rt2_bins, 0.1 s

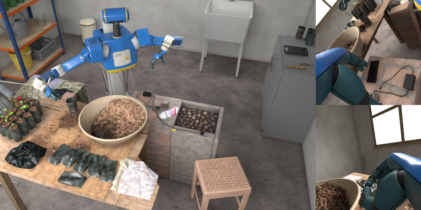R 508 -603 949, 51 70 -50, 86 -39 33, 0, tips 18 38 106, 19 52 108, 7 45 63. L 400 203 936, 0 0 -100, -17 98 0, 96, tips 15 12 123, 21 -106 124, 4 -106 125. Base. Camera 2153 -732 2137, -68 36 -63, 47 88 0

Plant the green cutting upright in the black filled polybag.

0 123 131 131 139 126 120 255 128 128 128 128 128 128 128 128 128 128 128 128 128 128 128 0 128 128 128 128 128 128 128 128 128 128 128 128
